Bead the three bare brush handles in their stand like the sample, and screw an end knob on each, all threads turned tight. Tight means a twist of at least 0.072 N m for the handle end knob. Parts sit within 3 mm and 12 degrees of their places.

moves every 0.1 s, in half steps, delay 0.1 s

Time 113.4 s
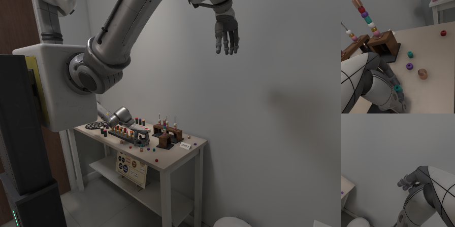C515 R553487440500600500563500578103t509490633i525612635m507613635r489613631e503447339 L453621503501598482400500494002t518462622i519435623m507453578r489457569e351549551

L497498500t500495499m500500497r500500497
Lt500495499m500500497r500500497
hold
Lt500496499m500500497r500499497
L497498500i501504498m500500497
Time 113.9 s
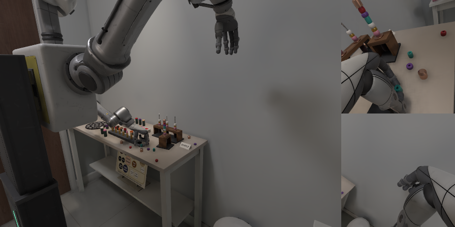C515 R553487440500600500563500578103t509490633i525612635m507613635r489613631e503447339 L453620503501598482400500494002t518462622i519436623m507453573r489456565e351549551

L497488500m500499498r500499498
L497476500t500498499i500502499r500499500
L497468500m500500501r500500501e505474514
L498468501m500500502r500500502
L502464509500498500500t500497499
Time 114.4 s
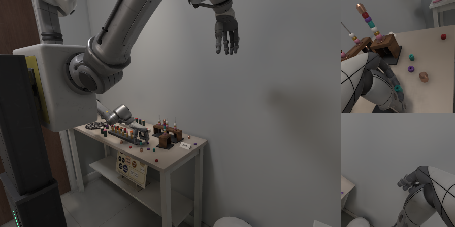C515 R553487440500600500563500578103t509490633i525612635m507613635r489613631e503447339 L453616503501598482400500494003t518462622i519435623m507452571r489455563e351546553

L508458517500494500500
L520446535500488500500
L528436554500484500500
L534432565500482500500
L537430568500480500500
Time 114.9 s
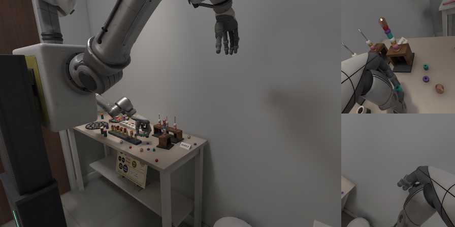C515 R553487440500600500563500578103t509490633i525612635m507613635r489613631e503447338 L457604511502598483401500486003t518462622i518435623m507452572r489455564e353537557

L538432569500480500500e522442519
L539434571502480499500e525442516
L540434572502480499500
L540436572500480500500
L540442575500482500500
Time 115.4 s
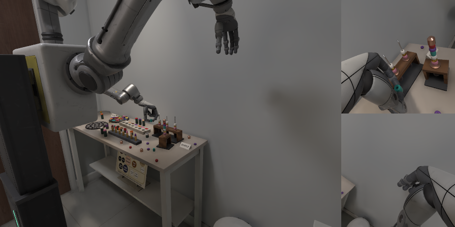C515 R553487440500600500563500578103t509490633i525612635m507613635r489613631e503447338 L468586530506598483405500469003t518462622i518435623m507452572r489455565e358522561

L540450575502482499500
L534470565502488499500
L526494548
L513502527
Lt500497499i501503499m500500501
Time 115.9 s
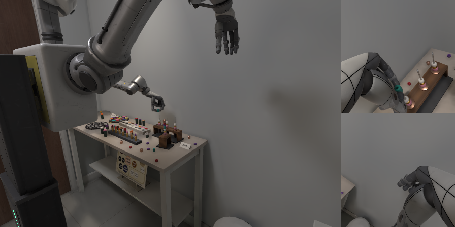C515 R553487440500600500563500578103t509490633i525612635m507613635r489613631e502447338 L478577547507598484409500457003t518462622i518435623m507452572r489455565e364515562

Lt500497499
Lt500497499
Lt500497499i500503499
Lt500497499r500500501
L499500498
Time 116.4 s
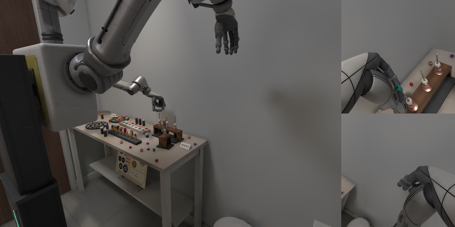C515 R553487440500600500563500578103t509490633i525612635m507613635r489613631e502447338 L479577549508598484410500457002t518462622i519435623m507452573r489455565e365515562

hold
L497500500
hold
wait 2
L497504500e503496500
L496512498
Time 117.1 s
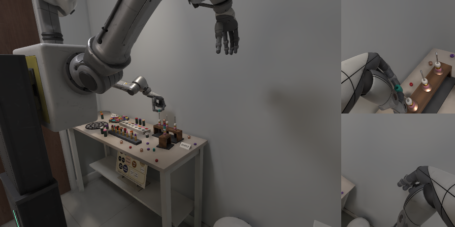C515 R553487440500600500563500578103t509490633i525612635m507613635r489613631e502447338 L479577549508598484410500457002t518462622i519435624m507452573r489455565e365515562

L496516501
L497520500
L497530500
L497542500
L497546500
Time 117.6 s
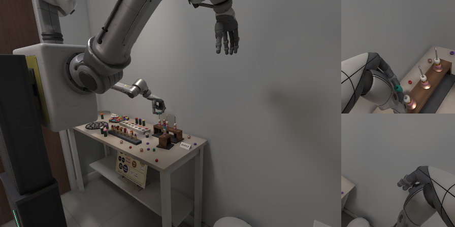C515 R553487440500600500563500578103t509490633i525612635m507613635r489613631e502447338 L479583548507598484410500457002t518462622i519435624m507452573r489455565e365518562

L497540500t500498500
L497522500t500499500i500501500
L498508497500498500500t500501500i500499500
hold
L497498500t500501500i500499500
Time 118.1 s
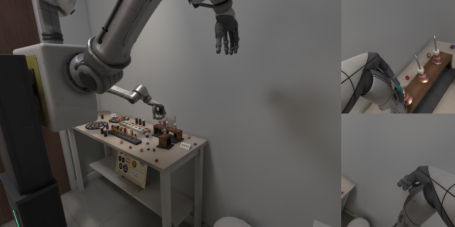C515 R553487440500600500563500578103t509490633i525612635m507613635r489613631e502447338 L479591548508598484410500457003t517463622i518435624m507452573r489455565e365524560

Lt500501500i500499500
Lt500503500i500497500
Lt499507500i499493500m500500502r500501502
Lt499507500m500501504r500501504
Lm500501505r500501504
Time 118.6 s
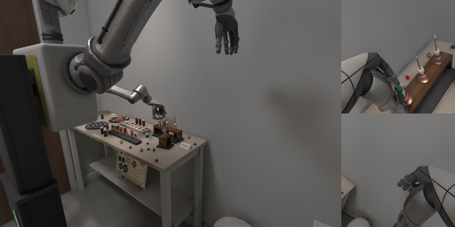C515 R553487440500600500563500578103t509490633i525612635m507613635r489613631e502447338 L479591548507598484410500457009t517466622i518431624m507452574r489455566e365524560

Lm500500504r500500503
L497480500t500499500i500501500m500500503r500500502
L497450500t500495499i500504499m500500501r500500501
L495432486500496500500t500498500i500502500m500500501r500500501e497458510
L493436465500488500500t500499500i500501500e506472505
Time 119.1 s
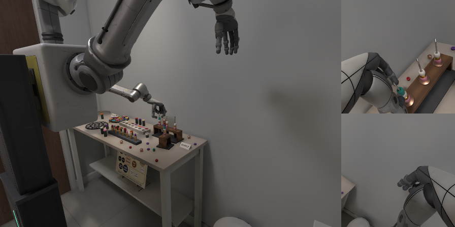C515 R553487440500600500563500578103t509490633i525612635m507613635r489613631e502447338 L479587549508598484410500457013t516470622i518428624m507453579r489456571e365521561

L488466438500478500500t500497499i500504499m500500499r500500499e513506497
L486510415500470500500t500499500i500501500m500500501r500500501e525546486
L484542404500464500500t500498500i500502500m500500501r500501500e536576475
L486552400500464500500t500501501i500500501r500500501e547584466
L485556401500464500500e552586460
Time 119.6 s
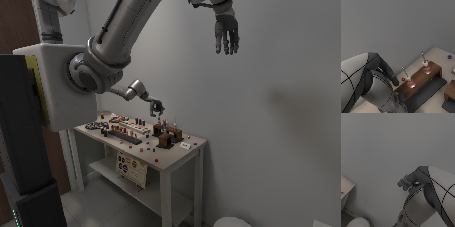C515 R553486440500600500563500578103t509490633i525612635m507613635r489613631e503447338 L477583532511598486421500438009t517467622i518430623m507453580r489457571e369526559

L486558403500464500500e558586451
L486562403500464500500t500501500
L484562404500464500500
L484566407500462503500e556588422
L486568410500462503500e553582414
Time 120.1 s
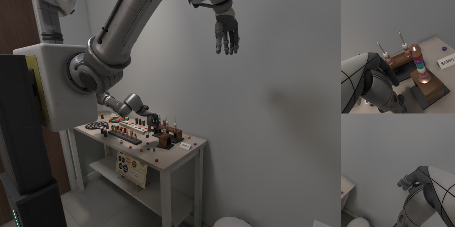C515 R553487440500600500563500578103t509490633i525612635m507613635r489613631e503447338 L474598506516598490446500416010t517468622i518431624m507453580r489456572e382550545

L489564420500472500500e539570422
L491558436500486500500e521550441
L492542460e510528464
L494520482
hold
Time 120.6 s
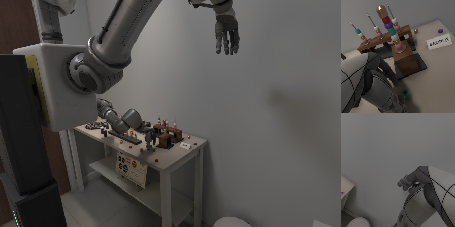C515 R553487439500600500563500578103t509490633i525612635m507613635r489613631e503447339 L472614488516598494465500406010t517468622i518431624m507453580r489456572e390566528

hold
hold
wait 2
L498498501
hold
hold
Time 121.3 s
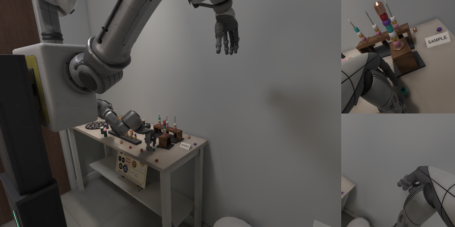C515 R553487440500600500563500578103t509490633i525612635m507613635r489613631e503447339 L471614488516598493465500406010t517468622i518431624m507453580r489456572e390566528

hold
L500510500
L506524501
L508530501
L506526501
L503514500
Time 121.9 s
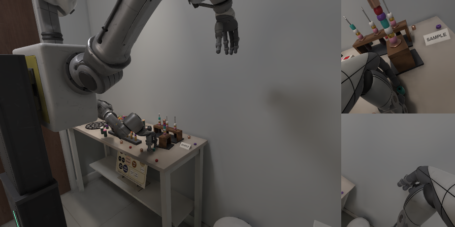C515 R553487440500600500563500578103t509490633i525612635m507613635r489613631e503447339 L473619488516598493465500406010t517468622i518431624m507453580r489456572e390568527

hold
Li500499500
L497502500t500498500i500501500
Lt501495500i501504500
L497502500
Lt501495500i500504500
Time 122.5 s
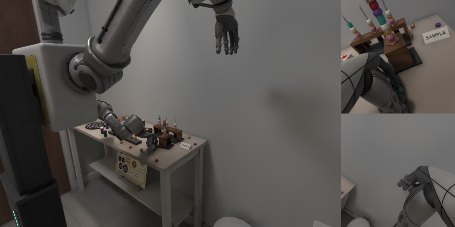C515 R553487440500600500563500578103t509490633i525612635m507613635r489613631e503447339 L473620488516598493465500406008t517467622i518432623m507453580r489456572e390568526

Lt501496501i500504501
Lt500499501i499501501
Lt500498499i500502499m500500499r500500499
Lt500496498i500504498m500500497r500500497
Lt500496498m500500496
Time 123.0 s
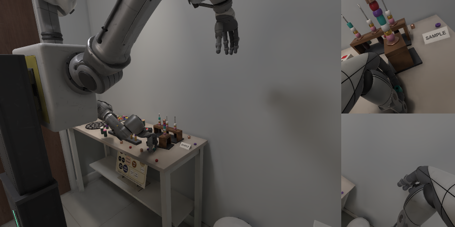C515 R553487440500600500563500578103t509490633i525612635m507613635r489613631e503447339 L473620488517598493465500406002t517463623i519435624m507453580r489456571e390568526

L497500500t500495499i501504499r500500497
L497498500t500495499m500500497r500500497
Lt500495499m500500497r500500497
hold
Lt500497499i500503499m500500497r500499497
